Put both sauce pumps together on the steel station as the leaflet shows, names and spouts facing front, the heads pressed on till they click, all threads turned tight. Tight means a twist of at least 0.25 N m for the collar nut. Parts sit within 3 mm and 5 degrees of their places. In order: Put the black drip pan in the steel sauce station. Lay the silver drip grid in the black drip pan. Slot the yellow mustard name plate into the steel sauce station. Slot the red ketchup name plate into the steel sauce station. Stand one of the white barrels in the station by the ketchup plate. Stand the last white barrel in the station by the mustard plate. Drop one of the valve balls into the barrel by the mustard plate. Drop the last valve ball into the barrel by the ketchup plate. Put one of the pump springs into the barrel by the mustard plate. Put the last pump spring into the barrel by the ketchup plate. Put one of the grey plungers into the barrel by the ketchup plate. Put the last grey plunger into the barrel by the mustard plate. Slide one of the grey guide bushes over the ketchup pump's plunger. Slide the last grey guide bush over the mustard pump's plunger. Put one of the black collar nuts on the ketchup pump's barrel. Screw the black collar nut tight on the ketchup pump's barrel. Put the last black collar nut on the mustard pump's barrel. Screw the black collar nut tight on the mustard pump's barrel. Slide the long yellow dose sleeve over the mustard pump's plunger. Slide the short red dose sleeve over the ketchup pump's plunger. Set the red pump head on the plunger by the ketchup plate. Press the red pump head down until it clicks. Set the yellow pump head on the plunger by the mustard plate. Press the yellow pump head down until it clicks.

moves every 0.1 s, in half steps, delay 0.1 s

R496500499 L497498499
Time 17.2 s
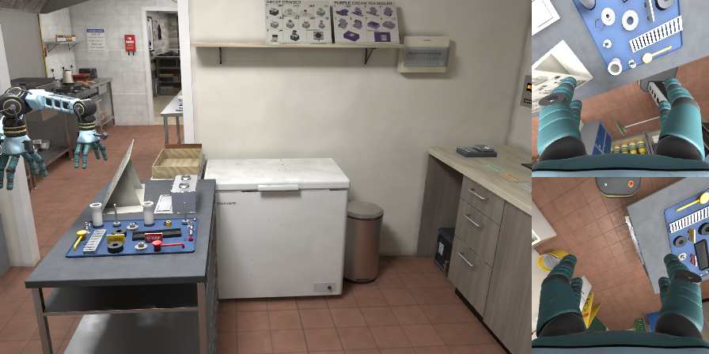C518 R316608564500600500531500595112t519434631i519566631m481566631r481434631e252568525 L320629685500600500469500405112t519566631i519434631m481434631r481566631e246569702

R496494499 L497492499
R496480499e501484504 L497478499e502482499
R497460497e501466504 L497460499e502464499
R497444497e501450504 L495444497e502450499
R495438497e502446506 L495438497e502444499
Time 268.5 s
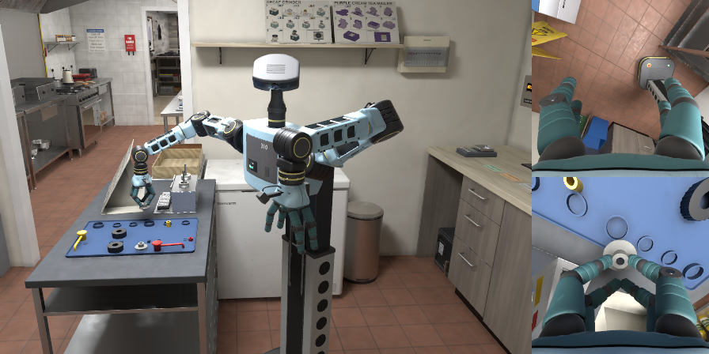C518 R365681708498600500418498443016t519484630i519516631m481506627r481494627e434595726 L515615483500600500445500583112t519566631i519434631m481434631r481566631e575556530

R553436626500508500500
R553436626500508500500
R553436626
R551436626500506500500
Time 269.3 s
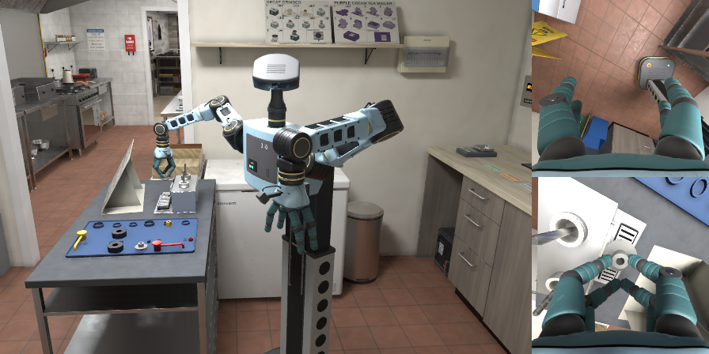C518 R381661749498600499414498449016t519484630i519516631m481506627r481494627e453581734 L515615483500600500445500583112t519566631i519434631m481434631r481566631e575556530

R552438624500506500500
R552438624500506500500
R549444621500506500500
R544466604502506499500
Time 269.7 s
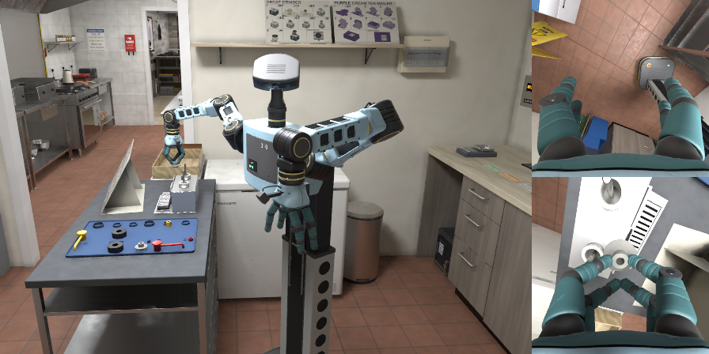C518 R389650769498600499412498452016t519484630i519516631m481506627r481494627e456581734 L515615483500600500445500583112t519566631i519434631m481434631r481566631e575556530

R534490581
R522504550
R510506524502502499500
hold
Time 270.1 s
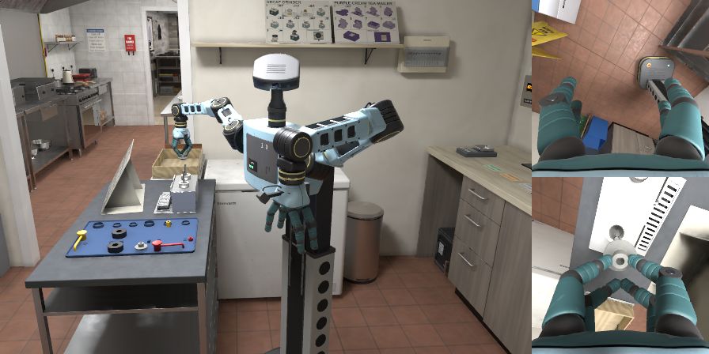C518 R395647784498600499411497455016t519484630i519516631m481506627r481494627e453584734 L515615483500600500445500583112t519566631i519434631m481434631r481566631e575556530

hold
hold
R502498499
Rt500510497i500482493
hold
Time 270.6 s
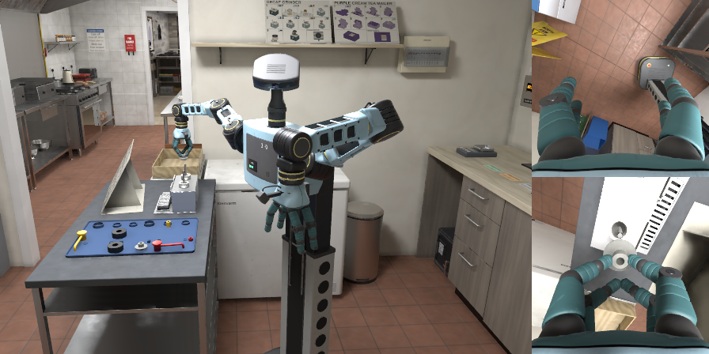C518 R395647785498600499411498455016t519484630i519516631m481506627r481494627e453585734 L515615483500600500445500583112t519566631i519434631m481434631r481566631e575556530

hold
R508504485
R514508472
R519514467
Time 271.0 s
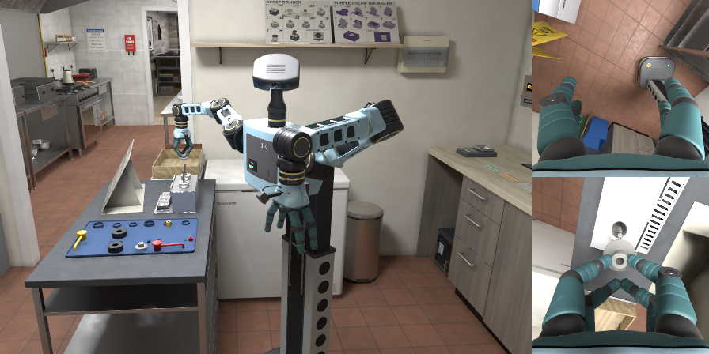C518 R395647785498600499411498455016t519483631i519516631m481506627r481494627e453584734 L515615483500600500445500583112t519566631i519434631m481434631r481566631e575556530

R518516471
R512518479
R505522490500500500500
R503534495
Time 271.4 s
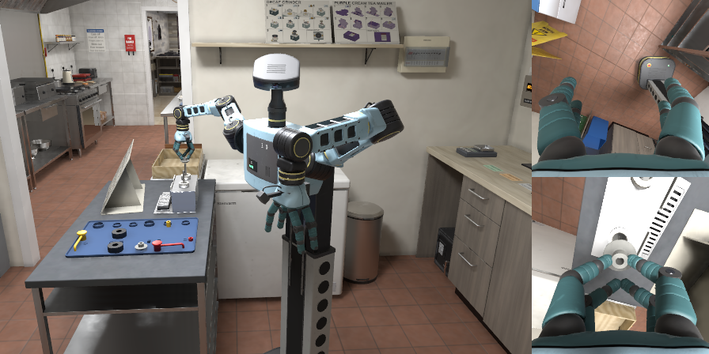C518 R398650780498600500411498455016t519483631i519516631m481506627r481494627e459581735 L515615483500600500445500583112t519566631i519434631m481434631r481566631e575556530

R500548500
R502560499
R502564499
R502556499
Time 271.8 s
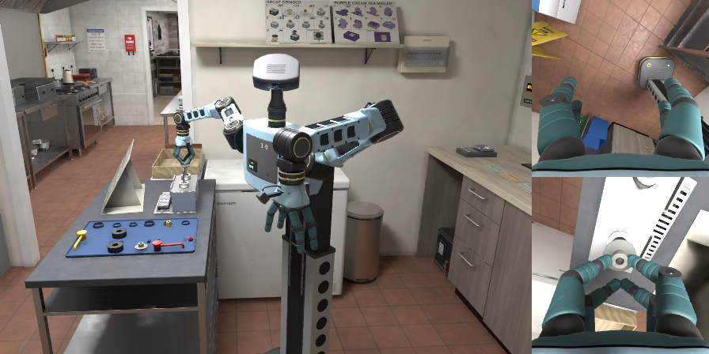C518 R398657780498600500411498455016t519483631i519516631m481506627r481494627e459584736 L515615483500600500445500583112t519566631i519434631m481434631r481566631e575556530

R502544499
R502534499
R502526499
hold
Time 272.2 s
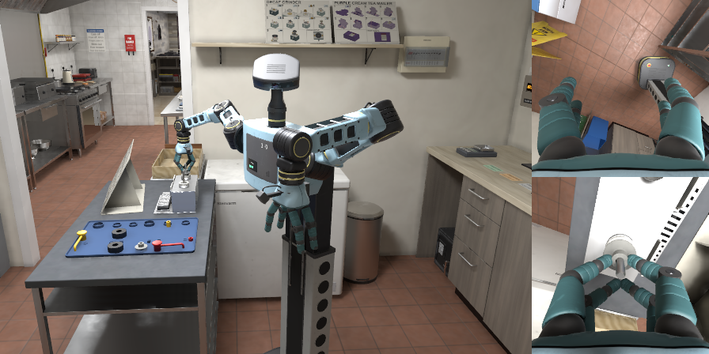C518 R398666780498600500411498455016t519483631i519516631m481506627r481494627e457587736 L515615483500600500445500583112t519566631i519434631m481434631r481566631e575556530

R502508499
hold
hold
hold
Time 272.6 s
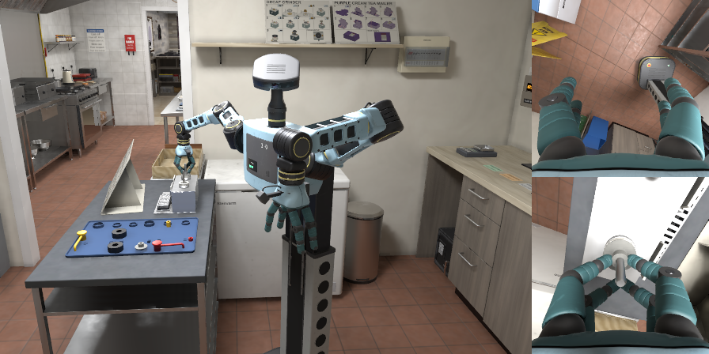C518 R398668780498600500411498455016t519483631i519516631m481506627r481494627e456588736 L515615483500600500445500583112t519566631i519434631m481434631r481566631e575556530

hold
hold
R502502499
hold
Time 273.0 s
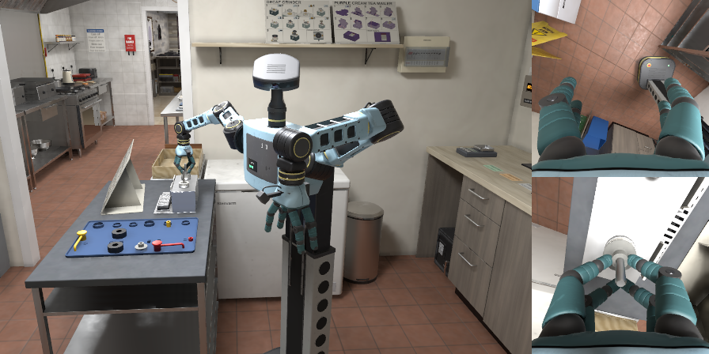C518 R398668780498600500411498455016t519483631i519516631m481506627r481494627e456588736 L515615483500600500445500583112t519566631i519434631m481434631r481566631e575556530

hold
hold
hold
hold
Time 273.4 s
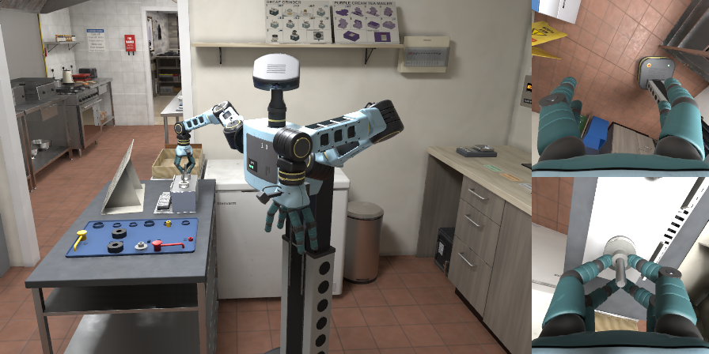C518 R398668780498600500411498455016t519483631i519516631m481506627r481494627e456588736 L515615483500600500445500583112t519566631i519434631m481434631r481566631e575556530

hold
hold
hold
hold
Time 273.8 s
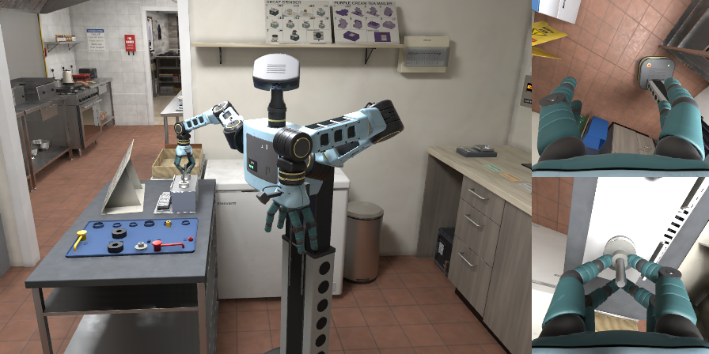C518 R398668780498600500411498455016t519483631i519516631m481506627r481494627e456588736 L515615483500600500445500583112t519566631i519434631m481434631r481566631e575556530

Rt500509497i500485494
Rt500504498i500493497m500498499r500502499
Rt500499500i500501500m500501500r500499500
Rt500497500i500503500m500503500r500497500
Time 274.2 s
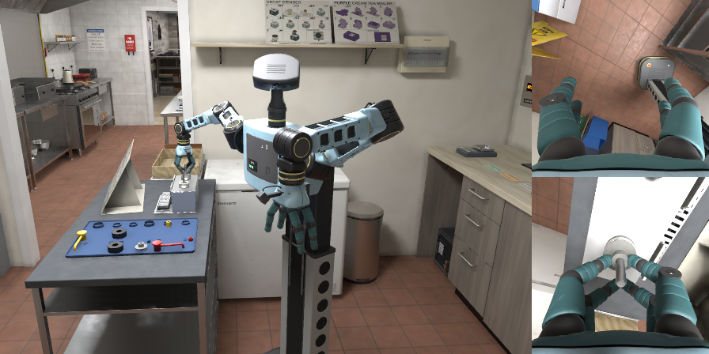C518 R398668780498600500411498455016t519483631i519516631m481507627r481494627e456588736 L515615483500600500445500583112t519566631i519434631m481434631r481566631e575556530

Rt500495500i500504500m500505500r500495500
Rt500493500i500507500m500510502r500489502
Rt500493500m500512503r500488503
Rt500494501i500504500m500511503r500489503
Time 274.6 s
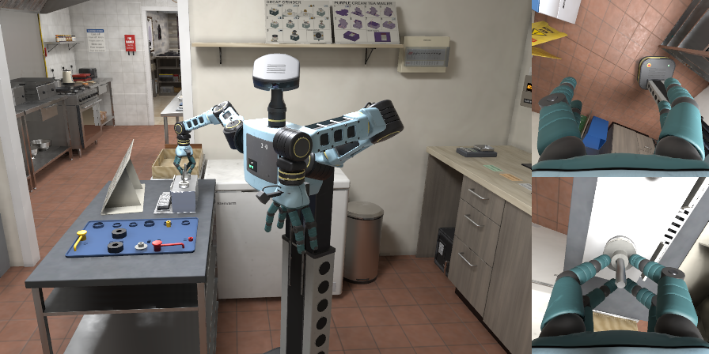C518 R398668780498600500411498455025t519479630i519520631m481511627r481489627e456588736 L515615483500600500445500583112t519566631i519434631m481434631r481566631e575556530

Rt500498501m500508502r500492502
Rt500501500
Rm500503501r500497501
Rt500502500
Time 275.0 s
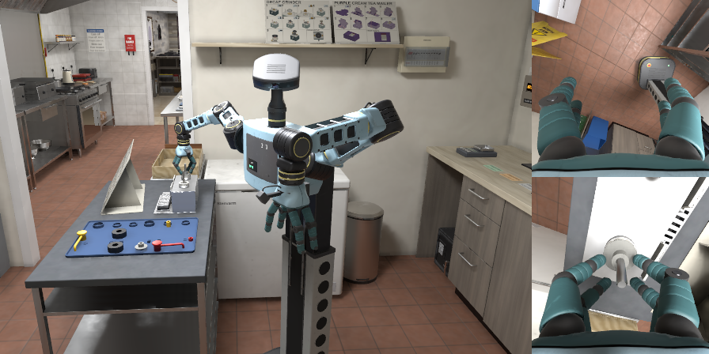C518 R398668780498600500411498455033t519474631i519524631m481522630r481478630e456588736 L515615483500600500445500583112t519566631i519434631m481434631r481566631e575556530

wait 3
R501462497t500499500i500501500m500501500r500499500
R501426496
R498394480500498500500
R495388458500496500500m500501500r500499500
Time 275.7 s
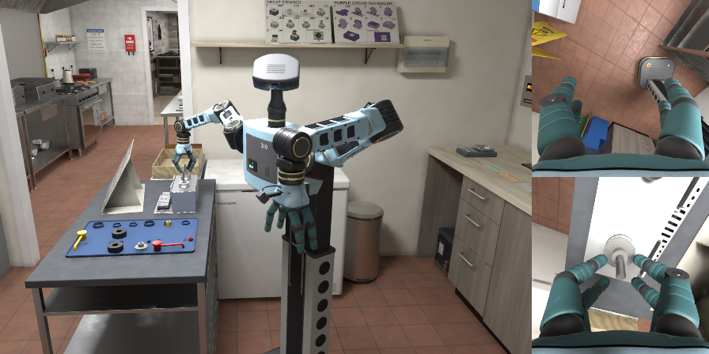C518 R398664780498600500411498455033t519475631i519525631m481524631r481476631e458586736 L515615483500600500445500583112t519566631i519434631m481434631r481566631e575556530

R489416420500490500500
R483452388500488500500
R479484364500484500500
R476500354498484501500e516466491
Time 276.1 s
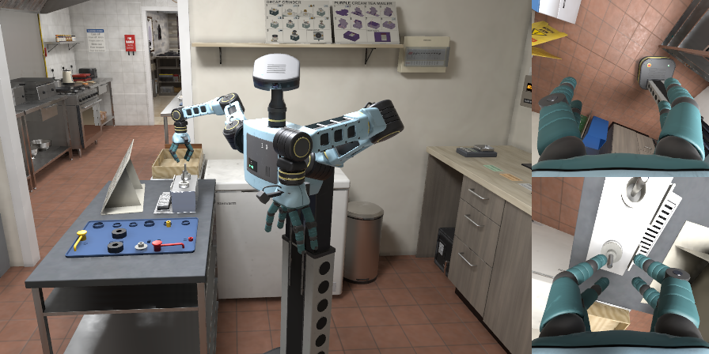C518 R396649770498600501412499452034t519475631i519525631m481525631r481475631e464578735 L515615483500600500444500583112t519566631i519434631m481434631r481566631e575556530

R477510350497484499500
R478520352497484499500
R478530354497484499500
R479540356497484499500
